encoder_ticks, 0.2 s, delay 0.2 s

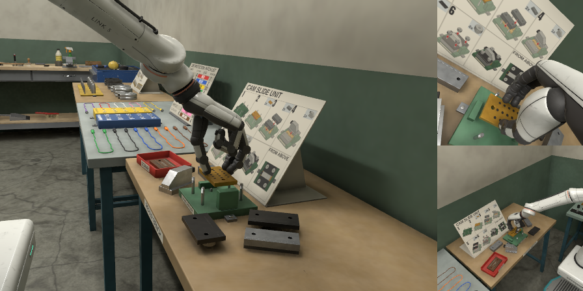R joints -22 4 118 -40 30 39, 602 179 98, 2 -1 -100, 100 0 2, 35, tips 18 41 177, 33 95 177, 9 100 179, -14 60 79, -31 60 72. Torso joints 457. Base. Camera 316 -655 389, 32 91 -26, 95 -31 4
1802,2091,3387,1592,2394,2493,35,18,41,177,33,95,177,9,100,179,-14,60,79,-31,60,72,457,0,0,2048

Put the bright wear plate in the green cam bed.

1800,2112,3403,1559,2362,2550,20,25,78,163,31,79,173,8,81,172,-14,61,79,-31,60,72,457,0,0,2048
